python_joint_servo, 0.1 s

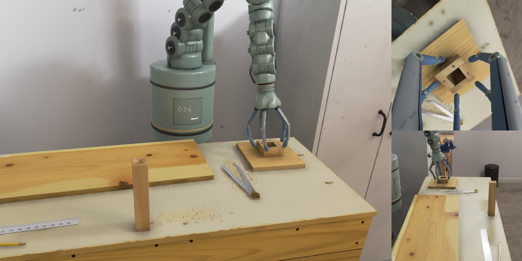R joints -28 14 -16 30 84 6 -27, 405 264 59, 19 12 -97, 98 -3 18, 102, tips 0 -57 192, 54 -18 191, 34 46 191, -33 46 191, -54 -18 191. Torso joints 282. Camera 1450 -262 600, -89 20 -40, 21 98 3
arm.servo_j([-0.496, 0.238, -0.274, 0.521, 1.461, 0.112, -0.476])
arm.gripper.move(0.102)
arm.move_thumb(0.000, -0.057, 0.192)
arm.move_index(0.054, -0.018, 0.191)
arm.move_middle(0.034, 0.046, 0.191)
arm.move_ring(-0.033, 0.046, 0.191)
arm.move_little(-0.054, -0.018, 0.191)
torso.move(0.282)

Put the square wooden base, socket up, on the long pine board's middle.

arm.servo_j([-0.527, 0.255, -0.210, 0.523, 1.522, 0.079, -0.614])
arm.gripper.move(0.108)
arm.move_thumb(0.000, -0.060, 0.192)
arm.move_index(0.057, -0.019, 0.191)
arm.move_middle(0.035, 0.049, 0.191)
arm.move_ring(-0.036, 0.049, 0.191)
arm.move_little(-0.057, -0.019, 0.191)
